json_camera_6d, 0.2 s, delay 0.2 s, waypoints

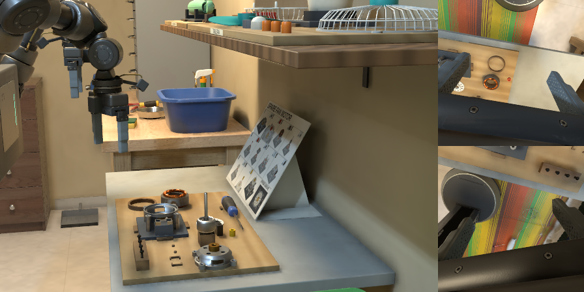R -256 -7 1397, 1 97 22, 62 17 -76, 110. L -391 -152 1630, 1 98 22, -15 -22 97, 110. Base. Camera 558, -1 -97 -22
{"right": {"position": [-0.256, -0.007, 1.397], "rotation": [0.783, -0.143, 0.606, 0.622, 0.170, -0.764], "gripper": 0.110}, "left": {"position": [-0.391, -0.152, 1.630], "rotation": [-0.989, 0.041, -0.140, -0.146, -0.215, 0.966], "gripper": 0.110}, "base": [0.000, 0.000, 0.000]}

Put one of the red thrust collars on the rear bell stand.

{"right": {"position": [-0.256, -0.007, 1.396], "rotation": [0.783, -0.144, 0.605, 0.622, 0.172, -0.764], "gripper": 0.110}, "left": {"position": [-0.390, -0.151, 1.628], "rotation": [-0.989, 0.040, -0.140, -0.145, -0.217, 0.965], "gripper": 0.110}, "base": [0.015, -0.001, -0.201]}
